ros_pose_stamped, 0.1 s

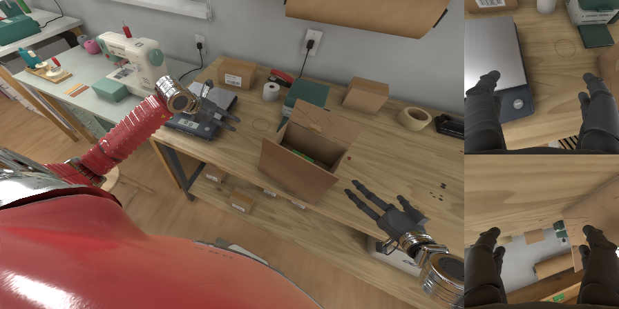R 465 -255 72, 84 30 -44, -22 95 23, 126, tips 18 -74 147, 18 74 147, -18 74 147, -18 -74 147. L 517 305 114, 62 -19 -76, -20 -98 8, 126, tips 18 74 147, 18 -74 147, -18 -74 146, -18 74 147. Camera 81 33 587, 52 26 -81, 45 -89 0
right_pose: {position: {x: 0.4647, y: -0.2546, z: 0.0722}, orientation: {x: -0.036, y: 0.849, z: 0.158, w: 0.503}}
right_gripper: {position: 0.1261}
right_thumb: {thumb_x: 0.0184, thumb_y: -0.0739, thumb_z: 0.1467}
right_index: {index_x: 0.0184, index_y: 0.0737, index_z: 0.1467}
right_middle: {middle_x: -0.0184, middle_y: 0.0737, middle_z: 0.1467}
right_ring: {ring_x: -0.0184, ring_y: -0.0737, ring_z: 0.1467}
left_pose: {position: {x: 0.5166, y: 0.3048, z: 0.1136}, orientation: {x: 0.935, y: -0.082, z: 0.338, w: 0.072}}
left_gripper: {position: 0.1261}
left_thumb: {thumb_x: 0.0184, thumb_y: 0.0740, thumb_z: 0.1466}
left_index: {index_x: 0.0184, index_y: -0.0741, index_z: 0.1465}
left_middle: {middle_x: -0.0184, middle_y: -0.0743, middle_z: 0.1465}
left_ring: {ring_x: -0.0184, ring_y: 0.0741, ring_z: 0.1465}

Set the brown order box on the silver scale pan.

right_pose: {position: {x: 0.4646, y: -0.2550, z: 0.0729}, orientation: {x: -0.035, y: 0.847, z: 0.160, w: 0.506}}
right_thumb: {thumb_x: 0.0184, thumb_y: -0.0738, thumb_z: 0.1467}
right_index: {index_x: 0.0184, index_y: 0.0736, index_z: 0.1467}
right_middle: {middle_x: -0.0184, middle_y: 0.0736, middle_z: 0.1467}
right_ring: {ring_x: -0.0184, ring_y: -0.0736, ring_z: 0.1467}
left_pose: {position: {x: 0.5253, y: 0.2599, z: 0.1082}, orientation: {x: 0.935, y: -0.092, z: 0.338, w: 0.059}}
left_middle: {middle_x: -0.0184, middle_y: -0.0741, middle_z: 0.1465}
